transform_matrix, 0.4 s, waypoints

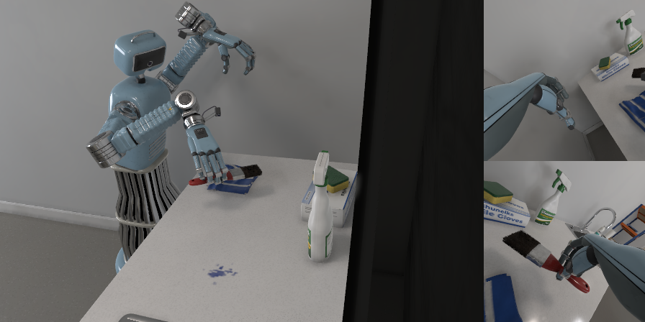R 584 -436 111, 3 0 -100, 64 -77 2, 18, tips 16 72 128, 25 109 127, 7 105 127, -11 105 122, -28 105 106. L 541 -80 324, 0 0 -100, -100 -1 0, 60, tips 16 -51 128, 25 -128 127, 7 -127 127, -11 -128 123, -27 -131 106. Camera 1051 -1419 758, -32 81 -49, 95 32 -8
right matrix: 0.769 0.638 0.030 0.584 0.639 -0.769 -0.001 -0.436 0.023 0.020 -1.000 0.111; gripper: 0.018; thumb: 0.016 0.072 0.128; index: 0.025 0.109 0.127; middle: 0.007 0.105 0.127; ring: -0.011 0.105 0.122; little: -0.028 0.105 0.106
left matrix: 0.013 -1.000 -0.002 0.541 -1.000 -0.013 -0.004 -0.080 0.004 0.002 -1.000 0.324; gripper: 0.060; thumb: 0.016 -0.051 0.128; index: 0.025 -0.128 0.127; middle: 0.007 -0.127 0.127; ring: -0.011 -0.128 0.123; little: -0.027 -0.131 0.106

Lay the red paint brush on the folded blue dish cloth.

right matrix: 0.931 0.366 0.005 0.542 0.366 -0.931 -0.011 -0.339 0.001 0.013 -1.000 0.076; gripper: 0.004; thumb: 0.017 0.082 0.125; index: 0.024 0.102 0.126; middle: 0.007 0.102 0.126; ring: -0.011 0.104 0.122
left matrix: 0.013 -1.000 -0.001 0.541 -1.000 -0.013 -0.005 -0.080 0.005 0.001 -1.000 0.324; little: -0.027 -0.130 0.106
